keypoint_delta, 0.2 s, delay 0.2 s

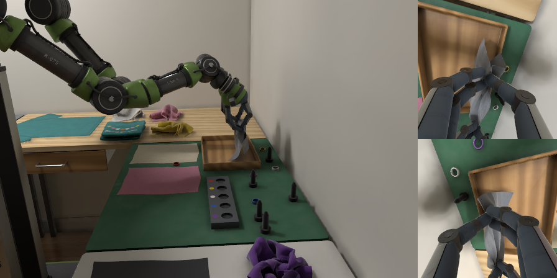R 106 375 1200, 21 98 1, -98 21 6, 0, tips 0 -2 143, 12 7 145, -12 9 145. L 100 375 1331, 22 98 1, 97 -22 14, 0, tips 0 4 145, 12 -11 144, -12 -7 147. Base. Camera 509, -1 33 94, 100 2 0

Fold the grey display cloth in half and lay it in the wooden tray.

R493519500501499499501500499t500507497i500494498m500493497 L494519500t500487493i500504499m500511495 B500500500
